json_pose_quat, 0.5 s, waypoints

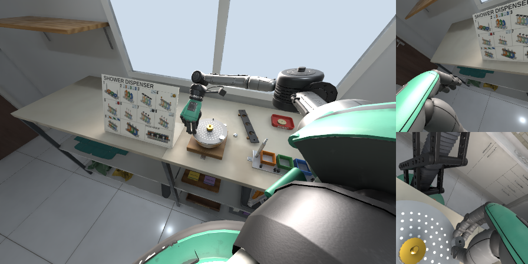R 454 -262 114, 0 -1 -100, -57 82 -1, 13, tips 15 30 125, 24 56 125, 6 59 126, -10 43 56, -22 42 51. L 380 196 391, 0 0 -100, -100 0 0, 96, tips 15 12 123, 21 -106 124, 4 -106 125, -13 -107 122, -28 -104 102. Base. Head -32 45. Camera 82 -43 553, 58 -37 -73, -53 -85 2
{"right": {"position": [0.454, -0.262, 0.114], "rotation": [0.000, -0.301, 0.954, -0.007], "gripper": 0.013, "thumb": [0.015, 0.030, 0.125], "index": [0.024, 0.056, 0.125], "middle": [0.006, 0.059, 0.126], "ring": [-0.010, 0.043, 0.056], "little": [-0.022, 0.042, 0.051]}, "left": {"position": [0.380, 0.196, 0.391], "rotation": [0.000, -0.707, 0.707, 0.000], "gripper": 0.096, "thumb": [0.015, 0.012, 0.123], "index": [0.021, -0.106, 0.124], "middle": [0.004, -0.106, 0.125], "ring": [-0.013, -0.107, 0.122], "little": [-0.028, -0.104, 0.102]}, "base": [0.000, 0.000, 0.000], "head": [-0.557, 0.785]}

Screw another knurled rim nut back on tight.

{"right": {"position": [0.454, -0.263, 0.111], "gripper": 0.000, "thumb": [0.016, 0.052, 0.118], "index": [0.022, 0.047, 0.122], "middle": [0.006, 0.047, 0.119], "ring": [-0.011, 0.042, 0.056], "little": [-0.021, 0.041, 0.052]}}
